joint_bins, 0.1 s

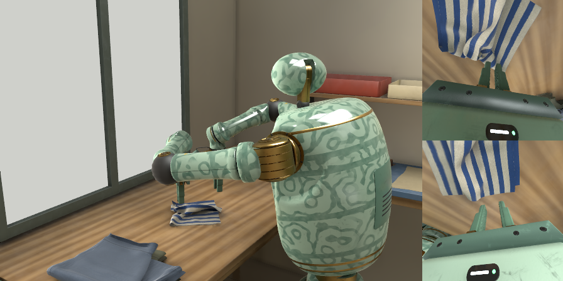R joints 107 32 -103 105 116 -93 51, 506 -122 86, 0 1 -100, 76 -66 0, 28. L joints 93 15 -84 81 114 -111 -31, 562 43 80, 0 0 -100, -74 67 0, 11. Torso joints 196. Base. Camera -349 1257 685, 52 -82 -25, -84 -54 -1

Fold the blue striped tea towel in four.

126 130 131 121 129 125 108 52 130 136 125 140 129 129 144 18 128 128 128 128
